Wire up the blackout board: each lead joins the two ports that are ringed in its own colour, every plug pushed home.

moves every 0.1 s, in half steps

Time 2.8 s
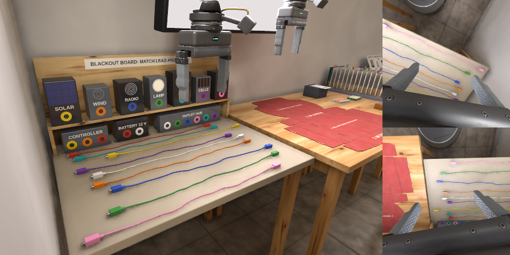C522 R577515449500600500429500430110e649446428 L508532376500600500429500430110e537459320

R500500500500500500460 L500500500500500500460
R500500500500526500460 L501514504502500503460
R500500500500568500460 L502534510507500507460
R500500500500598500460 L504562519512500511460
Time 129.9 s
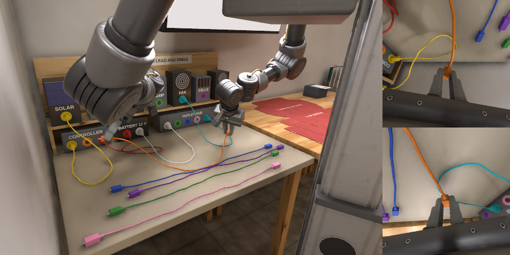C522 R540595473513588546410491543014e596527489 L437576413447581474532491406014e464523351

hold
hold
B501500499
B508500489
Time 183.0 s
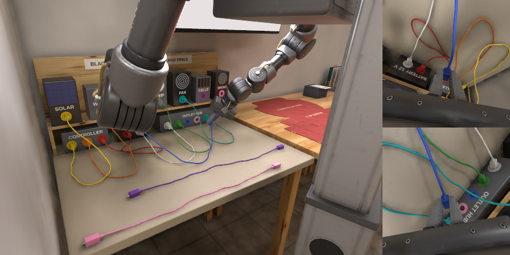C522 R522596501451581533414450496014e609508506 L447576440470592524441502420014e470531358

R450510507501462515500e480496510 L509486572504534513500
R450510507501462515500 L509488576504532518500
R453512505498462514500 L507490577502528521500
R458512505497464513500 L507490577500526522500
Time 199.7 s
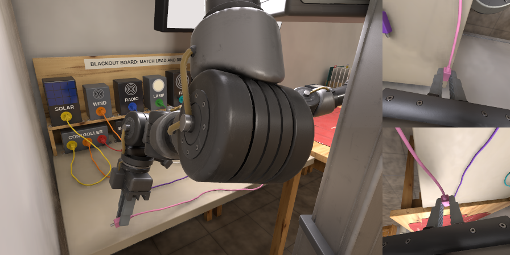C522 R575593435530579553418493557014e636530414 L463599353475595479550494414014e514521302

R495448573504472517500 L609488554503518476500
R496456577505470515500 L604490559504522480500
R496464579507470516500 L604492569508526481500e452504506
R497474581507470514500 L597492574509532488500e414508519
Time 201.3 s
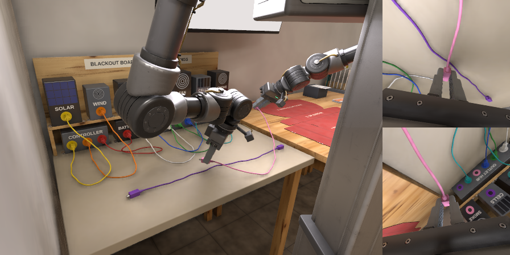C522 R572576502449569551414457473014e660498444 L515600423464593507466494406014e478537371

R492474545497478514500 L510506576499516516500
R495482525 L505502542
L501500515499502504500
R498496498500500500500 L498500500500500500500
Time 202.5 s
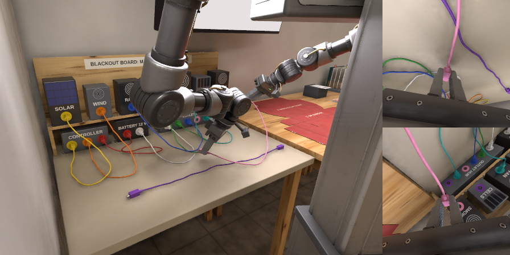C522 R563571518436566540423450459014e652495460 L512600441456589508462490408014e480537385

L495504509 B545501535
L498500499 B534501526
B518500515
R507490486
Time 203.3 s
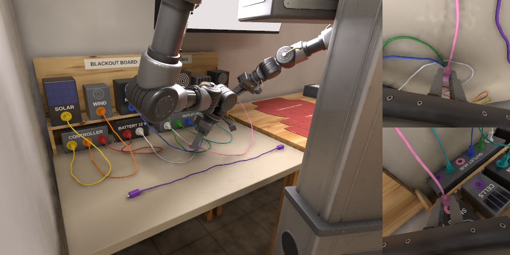C522 R549571531433566535427450453014e642496479 L504600450455589505469490405014e477537392

hold
R501496498
hold
hold
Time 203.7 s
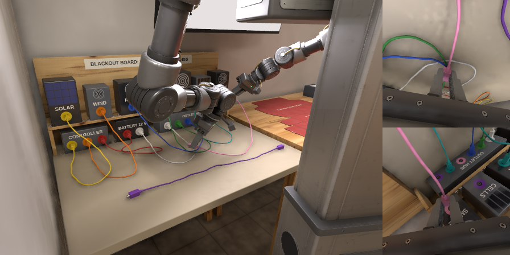C522 R548572532433566534427450453014e642495479 L504601451455589504470489405014e477537392

hold
hold
hold
hold
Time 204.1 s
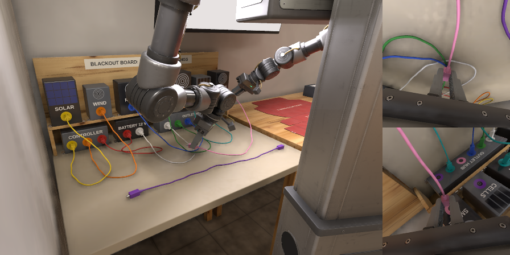C522 R548572532433566534427450454014e642495479 L503601451455589504470489405014e477537392

hold
L513498500498504495500
L525496507493508489500
L540492512488512481500
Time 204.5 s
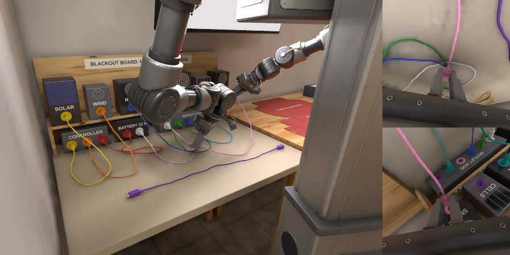C522 R548572532433566534427450454014e642495479 L505601451457590504468489406014e479538391

R500500500 L550490520487518476500
R500500500 L551490529490522475500
R498502499 L550492539492524474500
L543492551495524473500
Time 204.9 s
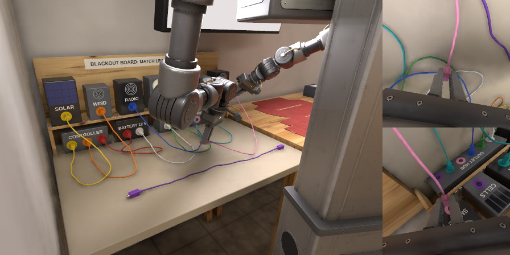C522 R548572532433566534427450454014e642496479 L515599456473596500454488412014e493541389

L538494560499524472500
L535494569505526474500
L531494574506528477500
L525494585510528478500
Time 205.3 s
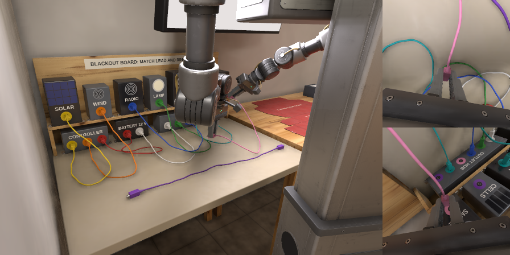C522 R548572532433566534427450454014e642496479 L523597471494600504435499424014e506542394

L521496592512528479500
L516498599514528484500
L512500606519528490500
L500502608520526498500
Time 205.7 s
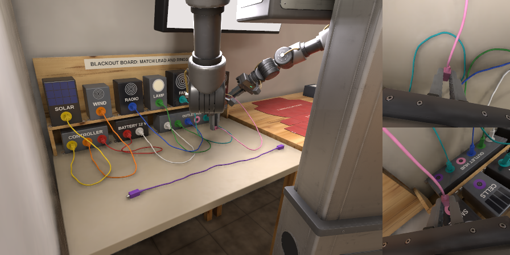C522 R548572532433566534427450454014e642496479 L527597491508599513422514439014e511538408

L491504605521524507500
L482506587519518519500
L477510564515510529500
L473510541511502534500
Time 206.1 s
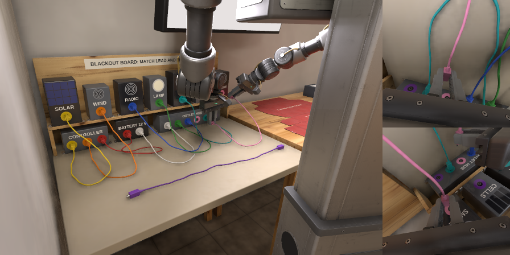C522 R548572532433566534427450454014e642496479 L524599509500597524413512452014e504532423

L472510524506498536500
L472510507502494537500
L475508498500492536500
L480504495500492530500
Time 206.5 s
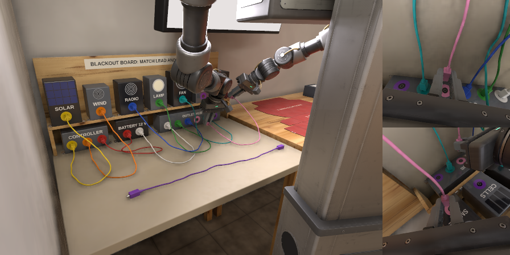C522 R548572532433566534427450454014e642496479 L519601512474593526414491449014e501527430

L487502495501494522500
L492500497
hold
hold
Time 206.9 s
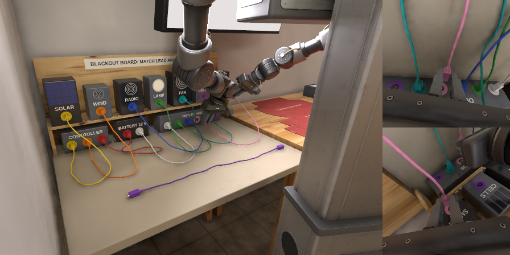C522 R548572532433566534427450454014e642496479 L517601511465590526417483447014e502526432

hold
R492498512498498499500 L492500512
R483498524 L485500524
R478498533 L481498531
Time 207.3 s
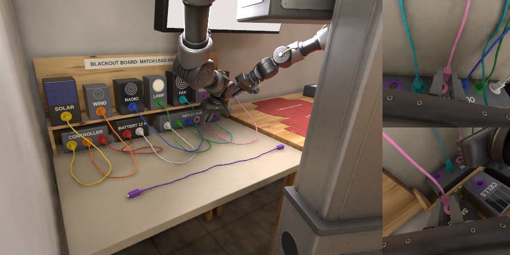C522 R547572534433566533427450453014e638495480 L515601514465590526417483447014e503524434

R479500531 L481500529
R483498526 L483500526
R486498521 L487500519
R490500518 L489498519
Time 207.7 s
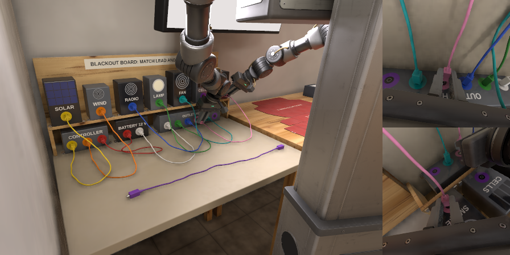C522 R543572540433567533427450453014e630495480 L512601519465590526417483447014e504521439

R489500519 L489498519
R488502523 L486500523
R484502526 L483500526
R483502530 L481500529
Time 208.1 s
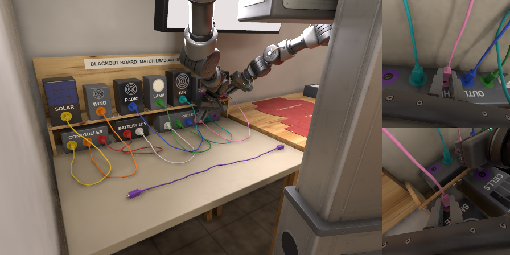C522 R541572542433567532427450453014e624494479 L511601521465590525417483447014e507518442

R483502530 L481500531
hold
R484502528 L479502529
hold
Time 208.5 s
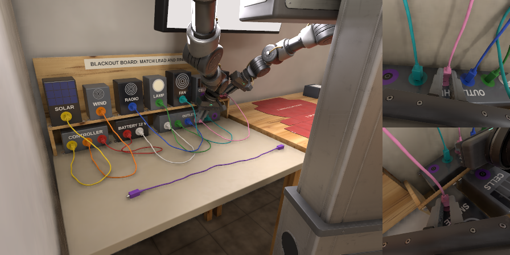C522 R541572542433567531427450453014e621494479 L511601522465591524417482448014e508516444

R482502528
hold
R486502523 L484502522
R494502511 L492502510
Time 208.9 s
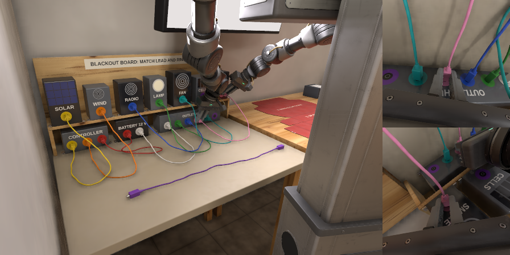C522 R541572542433567532427450453014e622494479 L511601522465591524417482448014e508517444

R499502504 L497502503
R499502504 L497500503
R498502506501502503511 L497500503501500503511
hold
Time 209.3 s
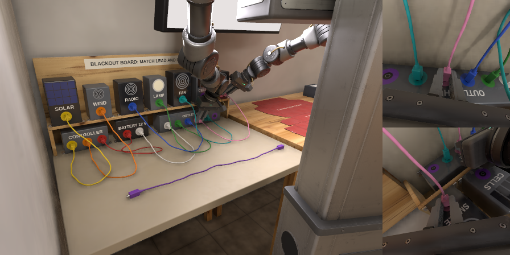C522 R541572542433567532427450453014e626495480 L511601522465590525417483447014e506519441

R498502506 L497500503
hold
hold
hold
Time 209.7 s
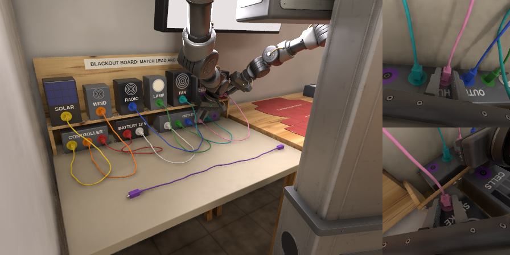C522 R541572543433566533427449453025e626495480 L510601522464590525417482447025e506519442

L502500501
hold
L500500500
R498498499 L498500499
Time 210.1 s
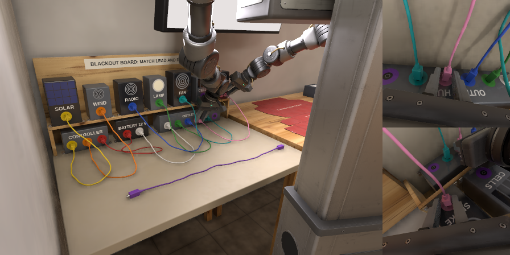C522 R541572543433566533427449453025e626495479 L510601522464590526417482447025e506519442

hold
hold
hold
R509494493 L505492493e487504495
R518486485 L511482487
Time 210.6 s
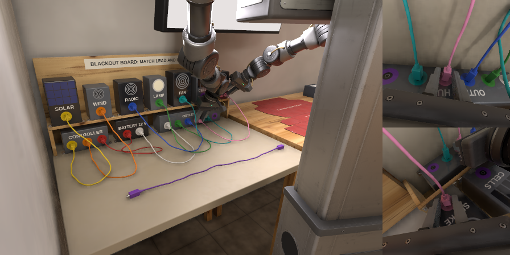C522 R541572542433566533427449453025e627495480 L511601522464590526417482447025e505519441

R532476475e567484513 L518470479
R542472466500502500500 L528462469
R554484449496510499500 L535456455
R559498434492520497500 L540458440
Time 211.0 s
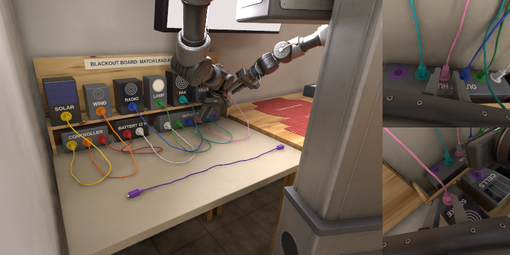C522 R548567537434566534426450455025e643492481 L515595517464590526417482447025e500524435

R564510421491530497500 L545460427499500502500
R565514417491532497500e578520472 L543464420
R565516417489534496500 L545468414
R565516419489534494500 L546474417498498499500
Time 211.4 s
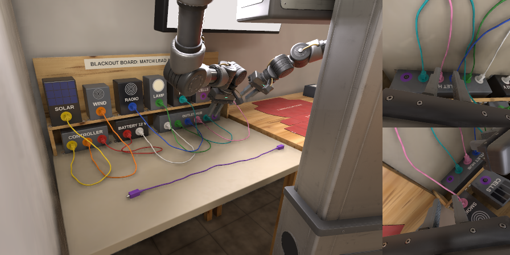C522 R562569521443571543418449474025e660496475 L524586502464590526417482447025e496530425

R562518420491532495500 L552480425
R557514429493528495500e543520468 L554486436
R537510456494518498500e525508483 L537492462500500500500
hold
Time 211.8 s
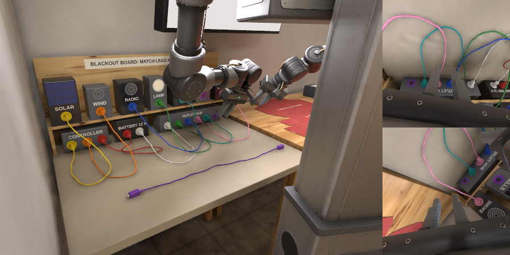C522 R575572505456575549413451497025e669500469 L535582487464590526417482447025e496532421

hold
hold
L500500500
hold
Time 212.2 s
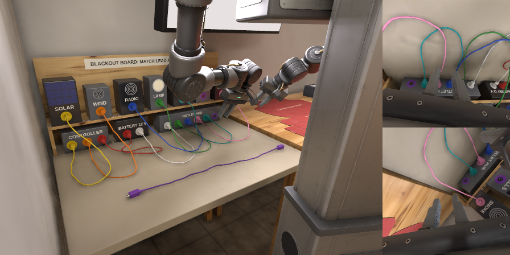C522 R574573505456575549413451497025e669501469 L535582487464590525417482447025e496532421

R501498498
L501498498
R500500500
L500500500
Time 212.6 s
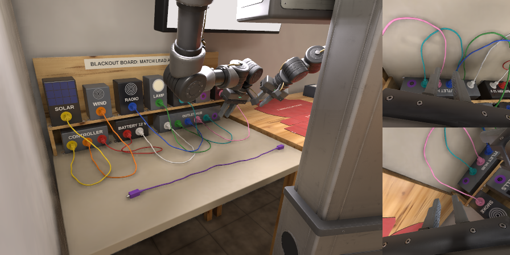C522 R575572505456575549413451497025e669500469 L535582487464590525417482447025e496532421

hold
hold
hold
B500500502
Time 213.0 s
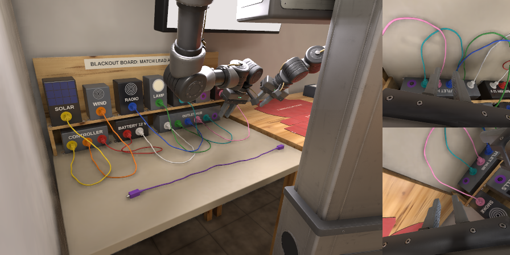C522 R575573505456575549413451497025e669500469 L535582487464590525417482447025e496532421

B498500510
B496500521
B493500532
R497498497 L497498497 B491500541
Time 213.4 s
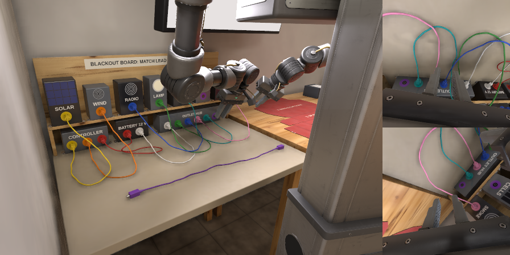C522 R568573503454575547413451493025e664500473 L529582483463590523420482442025e494532416

R496498498 B489500551
R496498498 L497500497 B487499559
B485499567
B485499571
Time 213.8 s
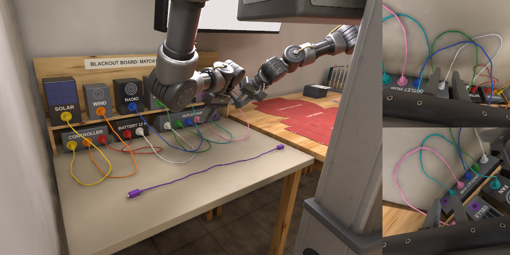C522 R546573495447575538416451478025e646501481 L512582468459590517431482430025e488532396

B484499576
L498498499 B483499580
R498500499 B482499583
B483499582
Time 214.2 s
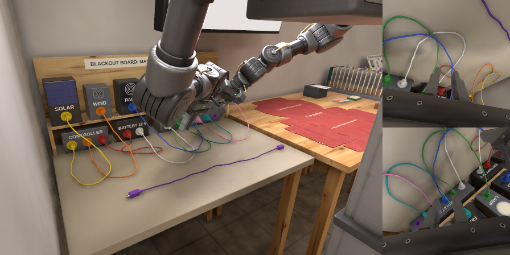C522 R520573478439575525423451459025e621501488 L492582444457590507449482416025e487532368

B483499581
B484499577
B485499573
R503500501 B486499566
